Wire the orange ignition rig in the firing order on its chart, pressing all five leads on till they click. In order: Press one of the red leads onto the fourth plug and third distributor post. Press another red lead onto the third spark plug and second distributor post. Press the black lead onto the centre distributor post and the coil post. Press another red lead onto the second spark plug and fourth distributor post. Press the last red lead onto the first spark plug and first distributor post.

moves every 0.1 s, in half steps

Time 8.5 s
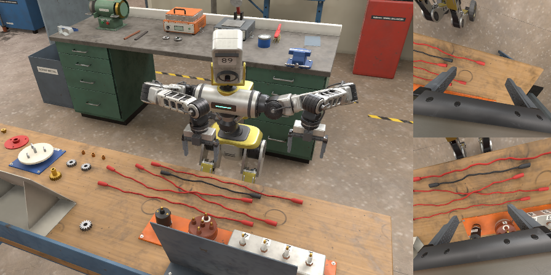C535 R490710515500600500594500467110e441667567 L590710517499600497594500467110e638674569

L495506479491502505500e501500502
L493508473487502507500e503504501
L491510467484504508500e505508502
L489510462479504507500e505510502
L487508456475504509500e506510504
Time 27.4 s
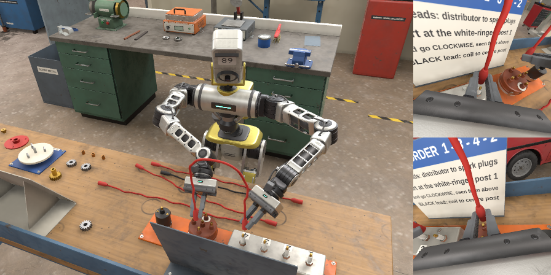C535 R486724452483550415402500519017e452688556 L525725443432550446438500578017e609692527

hold
hold
hold
R506514498 L498514505
R511530496 L494530508499500503500
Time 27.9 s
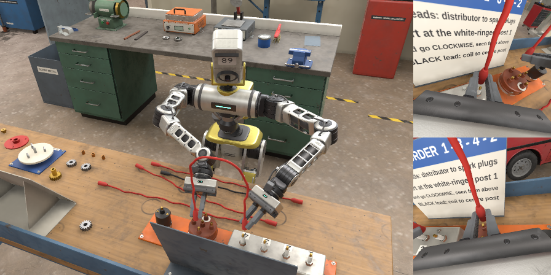C535 R486725452483550415402500520017e452689556 L525726443432550446438500578017e609692528

R512532498 L496532506
R508524499 L497526503
R504520501 L497518503
R502518499 L499516503
R499516498 L500516500
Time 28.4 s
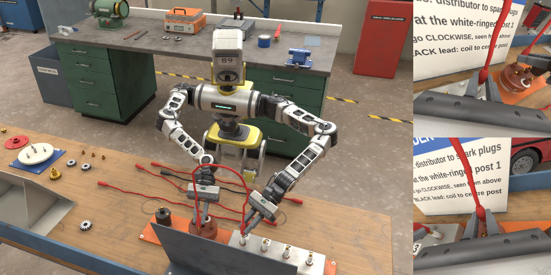C535 R488732451483550415402500519017e454693555 L524733444431549446438500578017e610695527

R500516500 L500518500
R500518500 L500518500501500497500
R500520500502500499500 L501526502505500496500
R499528498506500498500 L501538502507502495500
R499540498508500497500 L501552504508502493500
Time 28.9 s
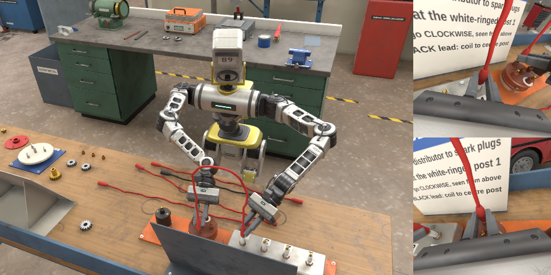C535 R488734451483549415402500520017e455695555 L524736444431549446438500578017e609697527

R501550497509500497500 L499558504511502490500
R502554499511500496500 L499570504513502489500e484506491
R501562497514502497500 L500574506515504488500
R501568497516502497500 L500580506516504486500
L500582506
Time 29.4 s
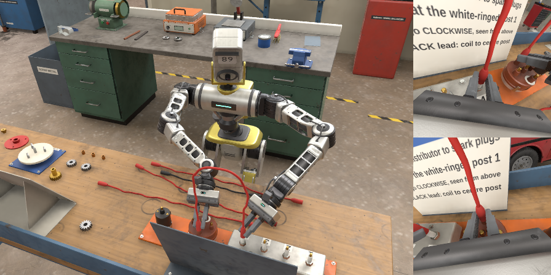C535 R487736451483549415402501520017e456697554 L524737444432549446438500578017e608697526

R501562497
hold
hold
R501562497516500497500
hold
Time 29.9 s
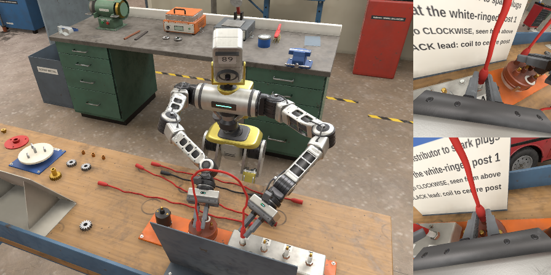C535 R487736451483550415402501520017e456697554 L524737444432549446438500578017e608697526

hold
R502544499512500498500 L499560504511502490500
R502528499508498499500 L499538503508502493500
R503514501504498501500 L499520503505502496500
R503504501503498501510 L498506501502500499510
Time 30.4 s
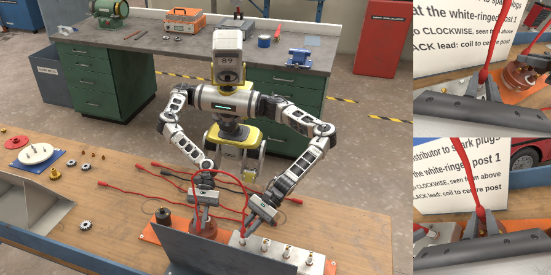C535 R488737451483550415402501520022e455696554 L524737444432549446438500578017e609697527

R503502501503498501507 L498504501502500499507
R498496501 L498502501
R498496501500500500500
R499498504 L503498503
R504490524e484480503 L520490514
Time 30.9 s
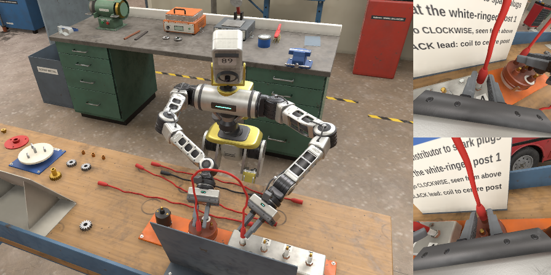C535 R488736452483550415402500519024e454695555 L525737445432549446438499578024e609696527

R508478548500500500508e468462511 L539478531500500500508
R505470568504496499500 L549472542502504495500
R496476578512492498500 L550476544507510489500
R478490576520488497500 L536488536513516483500
R464504572527482497500 L520500527515520478500
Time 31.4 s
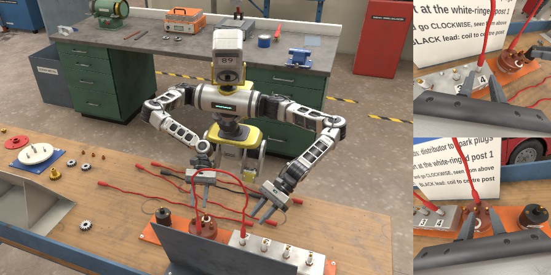C535 R486730472490559420401500512032e439685560 L537731455433559456445500583032e620693535

R454510569531478498500 L510508522515520476500
R454510567531478498500 L510510522515520476500
R454510569532478499500 L512508521514520474500
R454508569530478502500 L511506519513520472500
R454508569530478502500e452490545 L513506519512520473500
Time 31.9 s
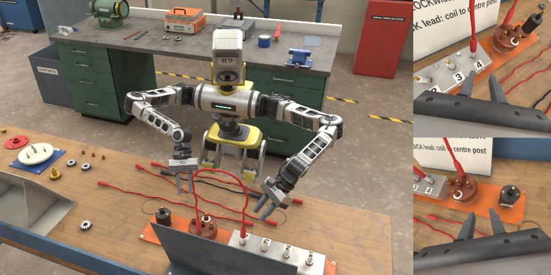C535 R474732489504578437400499493032e420682573 L539733461442578475460500592032e615690532

R454508567530478502500e458492543 L515508518512520473500
R452508568531478504500 L515508518509520471500
R450508569530478506500 L513506519507522472500
R451508570530480506500 L515506518507520472500
R453508570531480508500 L515506518506520470500
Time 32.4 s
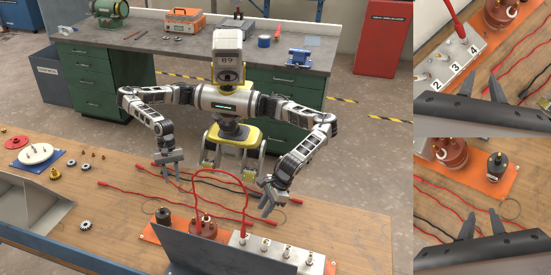C535 R460734510511593466404500471032e410681584 L544735466464593493481500598032e608685528

R450506569529478511500 L515506518505520471500
R448506569527478512500 L516506516503520471500
R448508569527480512500 L516506516502520470500
R448512569528480513500 L516508516502520470500
R447514567528480513500 L516514516500520470500
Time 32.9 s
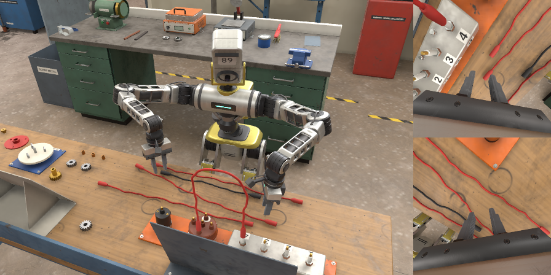C535 R445737529504600493413500451032e404681593 L548737471492600500501500600032e601681525

R447516567527480516500e490496525 L516516516498520471500e480484497
R447518567525478517500 L515518514498520471500
R446520568525478517500 L515520514496522472500
R445526566524480519500 L517524513496522470500
R445528566524480519500 L517526511494520470500
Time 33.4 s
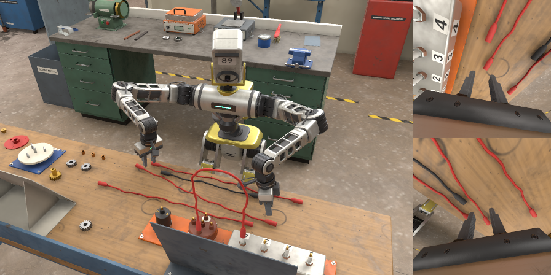C535 R432742546489599513423500436032e400682600 L552742475517598497519500598032e596678524

R445528566522480520500 L515528512493520473500
R445526566521478522500 L515528512493520473500
R446524564521478522500e488508527 L514526510491520474500
R449524558520482521500e490504527 L514524510491518474500
R459520546514486516500 L509518507493514479500e492510494
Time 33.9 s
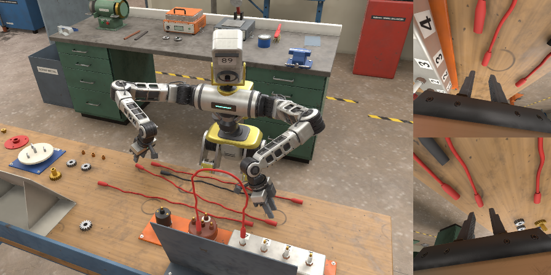C535 R416749564466590527437500422032e397685608 L556749477540590483537500593032e592678523

R473514531508490512500 L506512504495510487500e501516496
R486506515505494507500 L505508502
hold
L500500500500500500500
hold
R502504499 L500504500
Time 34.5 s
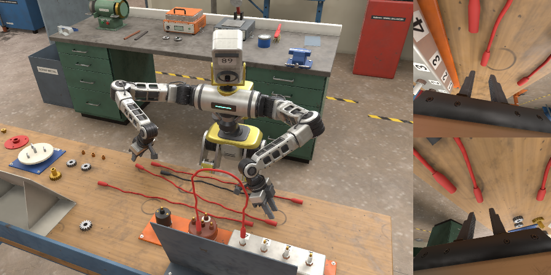C535 R413751568459587529442500419032e396686610 L557751478545587480542500591032e592680523

R500522500 L500522500
R500540500 L500540500
R500546500 L500548500
R503544501 L500544500
R502538499 L500538500
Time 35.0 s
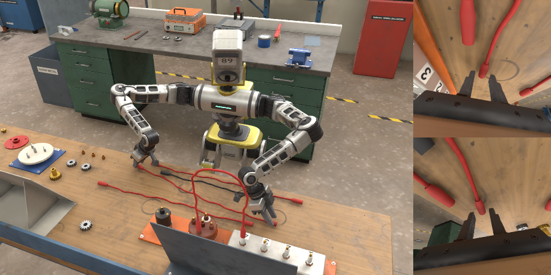C535 R413761568459587529441500419032e396690608 L557761478545587480542500591032e591685521

R500530500 L500530500
R500518500 L500518500
hold
hold
R500500500500500500468 L500502500500500500468
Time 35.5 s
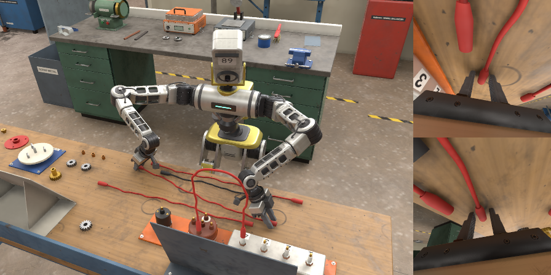C535 R413765568459587529441500419032e396691607 L557764478545587480542500591032e590687521

hold
hold
hold
hold
hold
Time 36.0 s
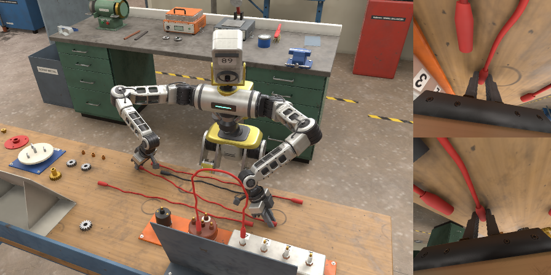C535 R413765568459587529441500419017e396691607 L557764478545587479542500591017e590687521

hold
hold
R500474500495500491500 L501474502503500509500
R503448497487502481500 L498448501509500520500
R508438493481502475500 L499438498512498528500
R511444488480502473500 L500446494515496531500
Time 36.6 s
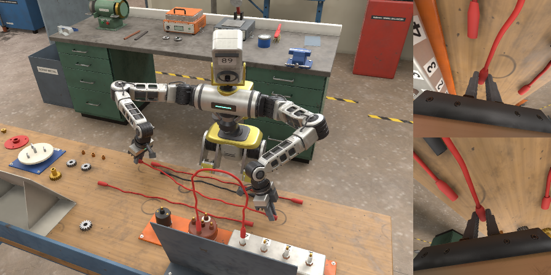C535 R414754567473594520441500420017e394690616 L557754478530594486541500591017e597684523

R514454480479504471500 L500454489516494534500
R517464477477506470500 L500462487515494535500
R517466477477506470500 L500466487515496535500
R515466478477506470500 L500466487515496535500
R515466476477504470500 L499464485514494533500
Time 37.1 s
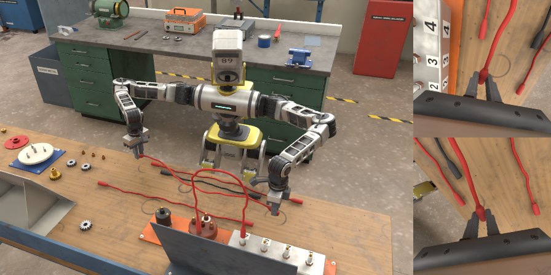C535 R419743561502600499437500423017e393692628 L557743475497600501536500593017e606685527

R517464475475504471500 L499464485512494534500
R517462475475506473500 L500464487513496536500e513502506
R519462474475506473500 L500464487513494536500
R523464469475508473500 L497464486512490534500
R529466462475512473500 L495468485511488532500
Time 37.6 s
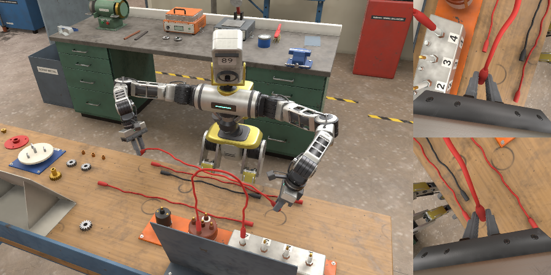C535 R423734554525594477432500426017e393694636 L557734471467594510530500595017e609687529

R538468452476514474500 L491470482509484531500
R546472444476518479500e500490494 L489472481506480530500
R550476442478520480500 L488476479506476528500
R548478443479518484500 L488478479505474526500
R546482444480518486500 L484478478503472527500
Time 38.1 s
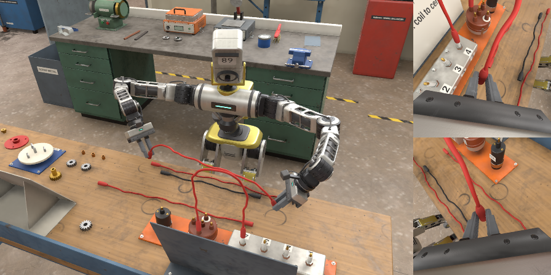C535 R437726538537579451420500440017e393692633 L553726465439579505508500600017e611689529

R545482446480518486500 L486478477501472527500
R543480449481518488500 L486478479500472525500
R544480444481520490500 L488480477499472526500
R549480436479522488500e505476454 L486480473496472525500
R553482428477522489500 L487486469495470523500
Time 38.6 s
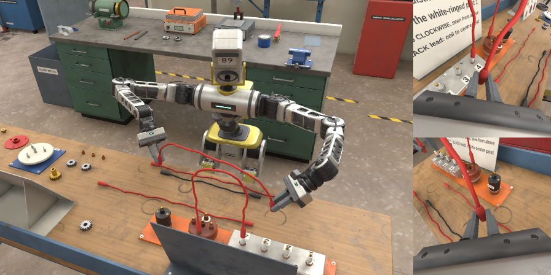C535 R450721521533564431410500457017e393688622 L549720458423562485481500598017e617693533

R558484424478522491500 L484492461497468520500
R561488419482520491500 L483498453495466517500
R561492415487518494500 L483508447496466512500
R559500414490516497500 L484516444496466508500
R559504414493516498500e554498394 L486514454498472505500
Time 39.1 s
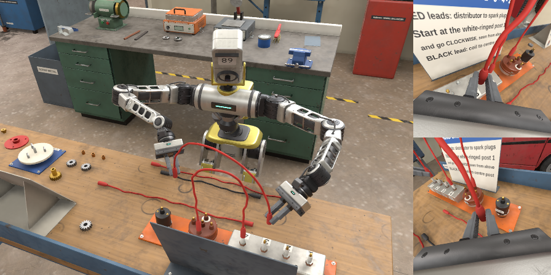C535 R465719501525553419404500471017e401684597 L546722446424552460453499588017e618695533

R558508412496516499500e562496400 L489510470497482503500
R560508411498514501500e570502403 L495508480498488501500e492494494
R560510411498514501500e576508409 L497508484500492500500e490492495
R558510412498514501500e583512418 L495504485500492500500
R557508410498514501500e590514426 L497506486500492500500
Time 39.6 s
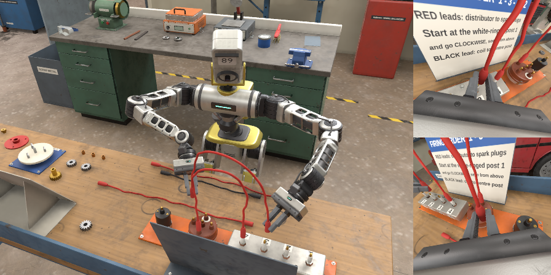C535 R484722474514551415401500484017e421685571 L543724439430550450442500581017e615694531

R558508412498514501500e596514434 L497504486498492501500
R554510417498514501500e597516444 L496504489498494501500
R541508435498510501500 L497504491500496500500
R526506455498508501500 L497504492500496500500
R511502477 L499502496
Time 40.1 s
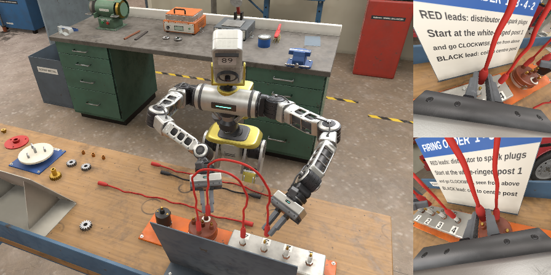C535 R497724456506550414400500493017e444689558 L543725436432550446438500578017e613694530

hold
hold
R498500501
hold
hold
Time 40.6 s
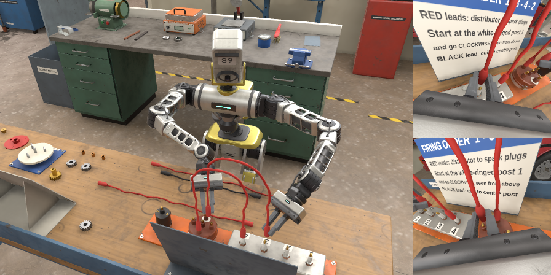C535 R496724456506550413400500493017e445689557 L543725436432550446438500578017e613694530

hold
hold
hold
hold
R506516498 L498514505
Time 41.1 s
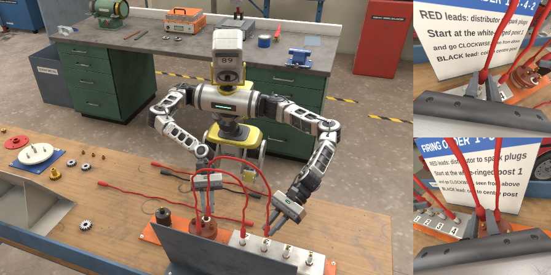C535 R496724456506550413400500494017e446689557 L543725436432550446438500578017e613694530

R512530498 L496528508499500503500
R513534500 L496532506
R511526500 L498524505
R506522500 L499518503
R503518501 L499518503
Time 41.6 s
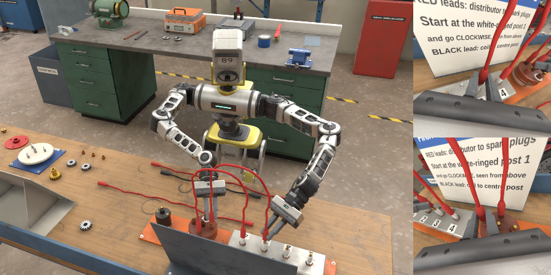C535 R499731456506550413400500494017e448694556 L542732438431549446438500578017e614697530

R500516500 L498516501
R498516501 L498516501
R500518500502500499500 L500518500502500499500
R497520499 L500524500503502497500
R497530499506502500500 L499536503504502494500
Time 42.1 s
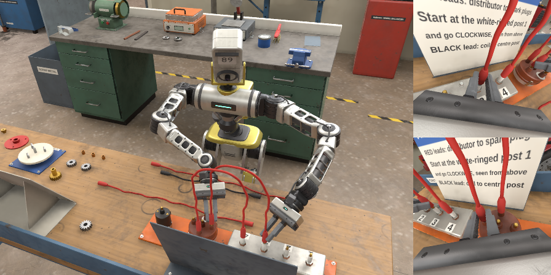C535 R499734456506549413400500493017e448696556 L542735438431548446438500579017e614699530

R497540497 L499550503508502493500
R497552497511502500500 L497562503512504492500
R497554497513500500500 L495568504512504492500
R497560497515502499500e513514495 L496568506512504492500
R496560495515502499500 L496574506513504489500
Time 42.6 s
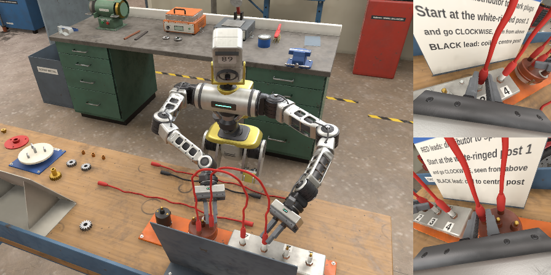C535 R499736456506550413400501494017e449698555 L542737438431548446438500579017e613701529

R496562495 L496576506515506488500
hold
hold
hold
hold
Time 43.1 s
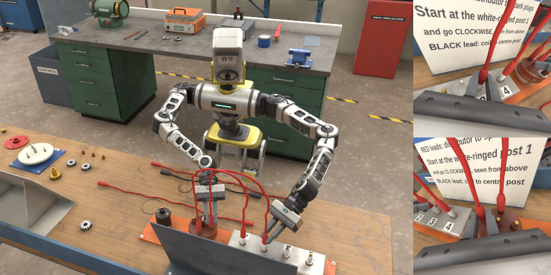C535 R499736456506550413400501494017e449698555 L542737438431549446438500579017e613701529

hold
R497546497511500500500 L495556504510502492500
R499530498507500502500 L497538503507502495500
R500518500505500502500 L498520501505500496500
R500508500503500501510 L498508501504500499510
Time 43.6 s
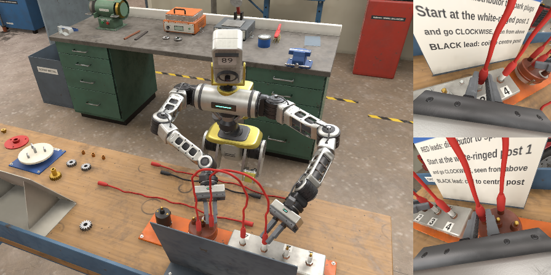C535 R499736456505550413400501494017e448697556 L542737438432548446438500578017e614700530

R500504500501500502507 L498506501502500499507
R500502500 L499496498
hold
R499498504 L503498503
R498488524 L520490514
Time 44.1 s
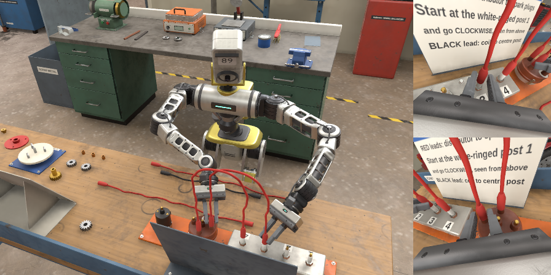C535 R499736457505550414400500494024e448697556 L542737438432549446438500578024e614700530

R496476550502498499508 L536478530500500500508
R492472568506496500500e449462522 L546472547503504497500
R486476575511492500500e444458528 L542474557507510491500
R479488573520486502500 L522488556513514483500e524476526
R472502565527480503500 L502502552515518478500e505474509
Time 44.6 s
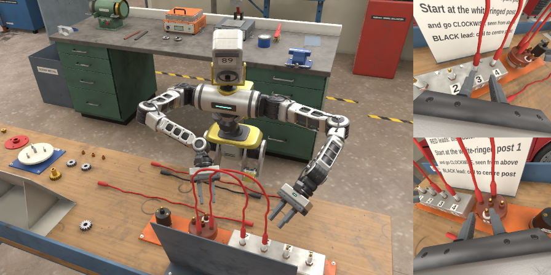C535 R495731476512559420401500486032e434688562 L551731452433559455444500583032e624695539

R470510559530478506500 L494508549517520475500
R471512557530478506500 L494510549516520473500
R471508557530478506500 L494508549514520474500
R469508557531478508500 L494508549512520474500
R469508557529478511500 L494508549512520473500
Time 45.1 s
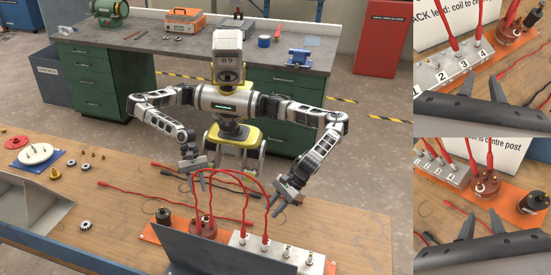C535 R486733492521580443406500465032e423682571 L550733465443579476461500592032e623690538

R469508557527480512500 L495506546511520471500
R468508558527480512500 L495506546511520471500
R466508559528478513500 L496506548509520471500
R465506557526478514500 L496506548507520472500
R465506557525478517500 L497506546507520472500
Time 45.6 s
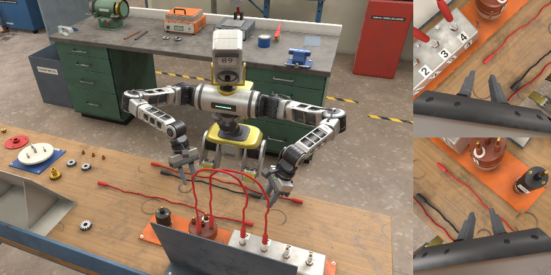C535 R477734508519593469415500447032e417681576 L549735479465593492479500598032e618685535

R465508557525480517500 L497506546506518470500e478472491
R465508557525480517500 L497506546505518471500
R463508558524478519500 L498506543503520471500
R463510558522478520500 L498510543503520471500
R462512556522480520500 L498512543502520470500
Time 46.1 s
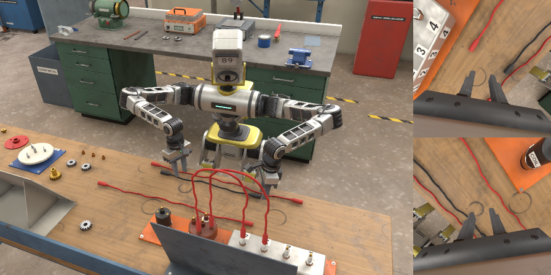C535 R467737524506600494428500430032e414679579 L548737491492600500498500600032e612679533

R462516556523480522500 L498514543500520470500
R462520556521480522500 L498518541498520471500
R462520554519480523500e498490507 L498522541498518471500
R462524554519480523500 L498524541496518472500
R462526554517478524500 L498526541496520472500
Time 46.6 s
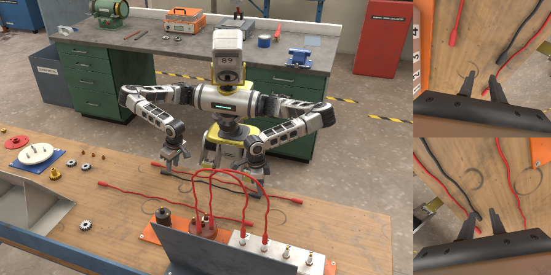C535 R457742538486599510442500419032e413678581 L547742502517598497515500599032e604675529

R462528554518478526500 L498526541494520472500
R461526552516480526500 L497526539494520470500
R462526549513480525500 L498526537493518473500e442484487
R464524547512480523500 L497526535491516475500
R471518538509484520500 L497518529493514481500
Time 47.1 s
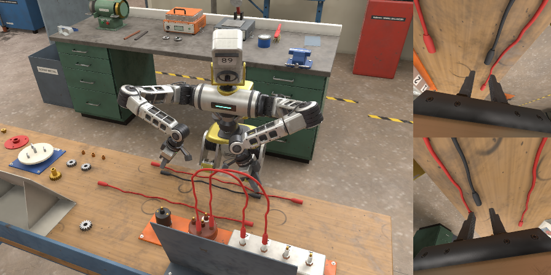C535 R447749552460590518460500409032e412678582 L547749512541590485533501595032e590671526

R481514526505490515500 L498512520495510487500
R492508513 L500506511497504492500
R497502503 L499502503
R500500500502500499500
hold
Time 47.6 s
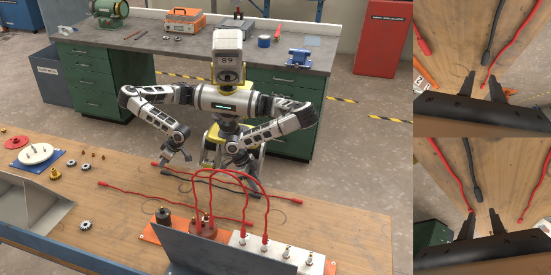C535 R444751556453587518464500407032e412679582 L546751515546587481537500593032e586671525

R500504500500500500500 L500504500501500502496
R500522500 L500522500
R501542502500502500500 L500542500
R500548500 L500548500
R500544500e506518487 L500544500
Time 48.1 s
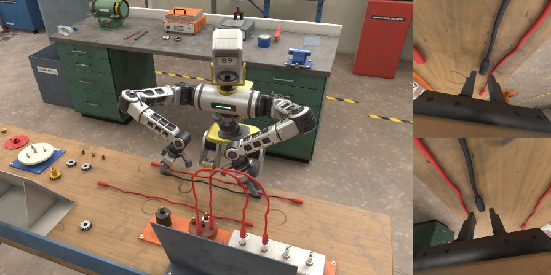C535 R444759556454587519463500407032e412683580 L546759515546587482537500593028e584675523

R500538500 L500538500500498500500
R500530500 L500532500
R500516500 L500518500500500500500e500518494
hold
hold
